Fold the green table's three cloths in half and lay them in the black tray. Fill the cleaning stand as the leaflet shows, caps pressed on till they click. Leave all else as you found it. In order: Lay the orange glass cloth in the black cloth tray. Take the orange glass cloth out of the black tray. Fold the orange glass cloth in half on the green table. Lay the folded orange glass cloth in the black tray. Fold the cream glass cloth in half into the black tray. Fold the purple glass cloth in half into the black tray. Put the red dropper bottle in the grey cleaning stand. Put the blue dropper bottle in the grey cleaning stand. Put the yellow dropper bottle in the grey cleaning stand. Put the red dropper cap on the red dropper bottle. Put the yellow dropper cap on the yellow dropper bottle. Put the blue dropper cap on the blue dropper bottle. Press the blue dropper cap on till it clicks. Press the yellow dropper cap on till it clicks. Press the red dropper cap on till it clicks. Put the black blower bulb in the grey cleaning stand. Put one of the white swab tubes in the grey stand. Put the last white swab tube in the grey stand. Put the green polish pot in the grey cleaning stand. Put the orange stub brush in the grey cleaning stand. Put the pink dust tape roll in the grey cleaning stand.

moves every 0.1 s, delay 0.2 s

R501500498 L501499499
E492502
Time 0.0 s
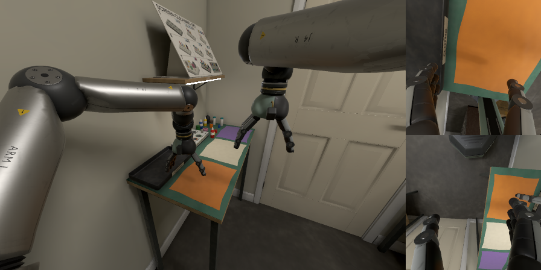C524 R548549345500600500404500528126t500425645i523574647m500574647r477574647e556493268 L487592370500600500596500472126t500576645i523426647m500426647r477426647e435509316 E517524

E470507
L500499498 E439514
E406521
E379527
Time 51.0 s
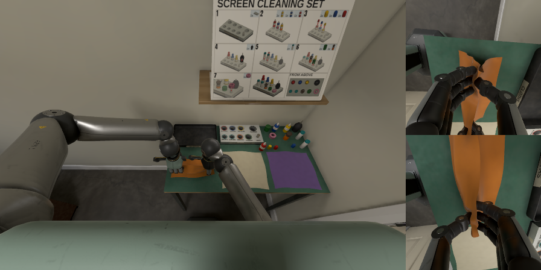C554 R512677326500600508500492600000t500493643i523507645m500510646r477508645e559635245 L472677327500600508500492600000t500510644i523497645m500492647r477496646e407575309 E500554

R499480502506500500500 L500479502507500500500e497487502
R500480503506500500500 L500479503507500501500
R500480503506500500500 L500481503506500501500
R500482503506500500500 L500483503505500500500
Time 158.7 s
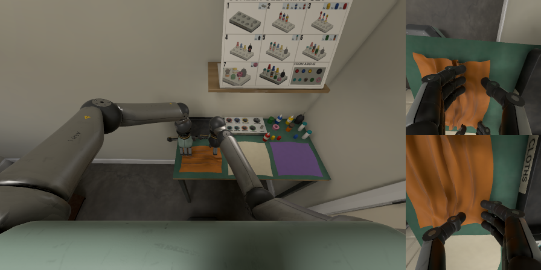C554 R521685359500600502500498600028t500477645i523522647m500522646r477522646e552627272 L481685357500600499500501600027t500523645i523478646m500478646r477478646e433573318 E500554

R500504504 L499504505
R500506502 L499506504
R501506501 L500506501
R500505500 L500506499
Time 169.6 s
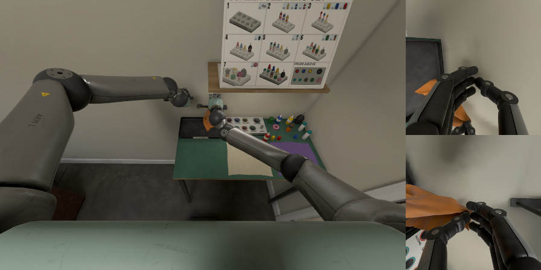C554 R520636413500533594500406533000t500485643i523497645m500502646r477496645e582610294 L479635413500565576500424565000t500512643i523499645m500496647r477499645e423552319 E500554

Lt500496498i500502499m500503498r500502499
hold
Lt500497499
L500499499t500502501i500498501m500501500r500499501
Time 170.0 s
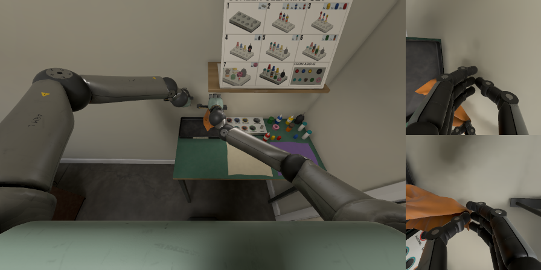C554 R520636413500533594500406533000t500485643i523497645m500502646r477496645e582610294 L479635413500564576500424564000t500511643i523499645m500497646r477499645e422552319 E500554

Li500498501r500498501
Lt500503502i500496502m500500501r500497502
Lt500498501r500497501
Li500498501
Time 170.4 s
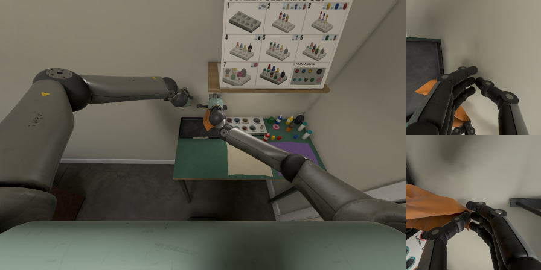C554 R520636413500533594500406533000t500485643i523497645m500502646r477496645e582610294 L479635414500564576500424564000t500512644i523498646m500496646r477498646e422552319 E500554

Lt500496500
Lt500496500
Lt500498500i500496500m500497499r500496500
R500498495 L500499494t500502500i500493500m500494499r500493500
R500498490499500500500 L498500488500500499500t500506500i500490500m500491499r500490500
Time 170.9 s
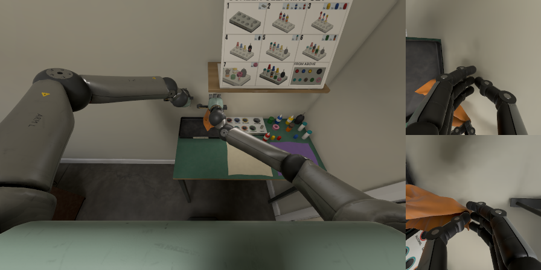C554 R520636413500533594500406533000t500485643i523497645m500502646r477496645e582610294 L479635414500564576500424564000t500510645i523496647m500495648r477496647e422552319 E500554

R500498485e506500498 L496501481500501498500t500510500i500489500m500489500r500489500
R499497480498500500500e508500497 L495503474500501498500t500512500i500488500m500488500r500488500
R499496479497500500500e507501496 L496504472500501498500t500512500i500488500m500488500r500488500
R499496478497501500500e507502496 L496505472500501497500t500510500i500490500m500490500r500490500
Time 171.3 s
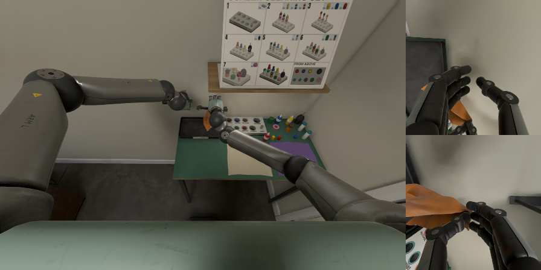C554 R520636408500534594500406534000t500485643i523497645m500502646r477496645e584611293 L478636408502565576499424565013t500516645i523486646m500485646r477485646e419552317 E500554

R499496479498500500500 L496506473500501497500m500494500
R500496479498500500500 L496507473500501498500e487500495
R500495479497500500500 L497507474500501497500
R500495479496500500500 L498507474499502496500
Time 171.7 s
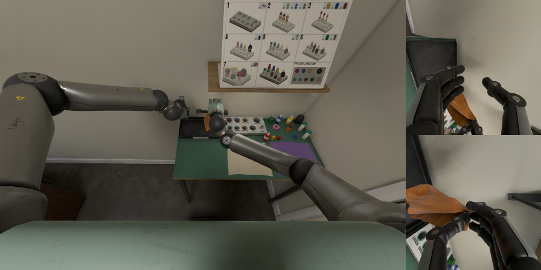C554 R520634399500538593500407538000t500485643i523497645m500502646r477496645e589611291 L476638396506564576497424564034t500527645i523475647m500475647r477475647e411552314 E500554

R499494480495500500500 L497509474499502496500
R499493480495499500500 L496510475499502496500
R499492480495499500500 L497511475499502496500
R500492480494499500500 L498511475500502496500
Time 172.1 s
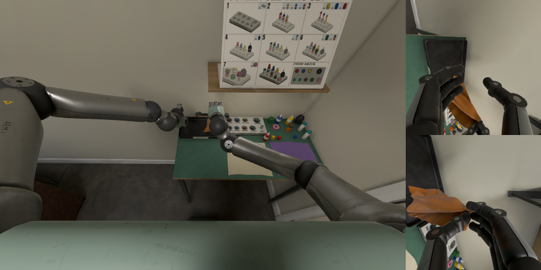C554 R519632390499544590500410544000t500485643i523497645m500502646r477496645e592611289 L475642385511564576495424565036t500528645i523474647m500474646r477474647e404553311 E500554

R500491480494499500500 L499512475500502496500
R500491480494499500500 L500513475499502496500e486515489
R499490480494499500500 L501513476499502495500e485516488
R499491480493499499500 L502513476499502494500e488515489
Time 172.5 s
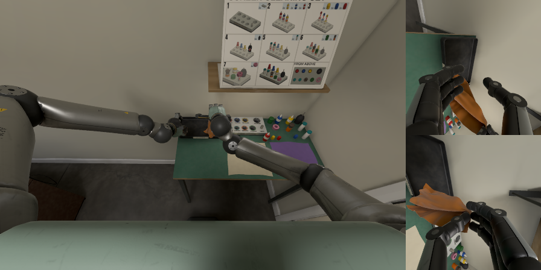C554 R519629382498552586499414552000t500485643i523497645m500502646r477496645e595612287 L475648374517564575492425566036t500528645i523474647m500474646r477474647e398556307 E500554

R499491480493499499500 L503514476498503495500e489518488
R499490481494499500500 L505513478498503495500e488521486
R499490482494498500500 L505513480499503494500e490522486
R500491484494498500500 L505513482499503495500e493517489
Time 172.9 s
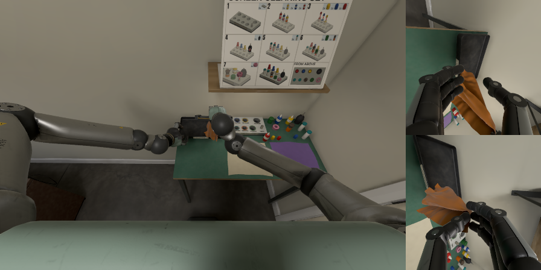C554 R519626373497560580497420560000t500485643i523497645m500502646r477496645e595614284 L476655364525565572489428569036t500528645i523474647m500474646r477474647e392563302 E500554

R500493487495499500500 L505510485499502496500
R500494491497500500500 L505507489499501497500
R500497495 L503503494
hold
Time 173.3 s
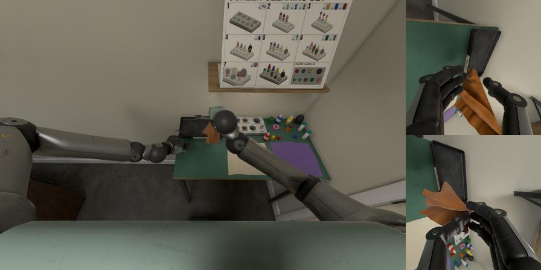C554 R519622367495566575496425566000t500485643i523497645m500502646r477496645e592619280 L478660358531564570487430570036t500528645i523474647m500474646r477474647e389570297 E500554

hold
hold
hold
hold
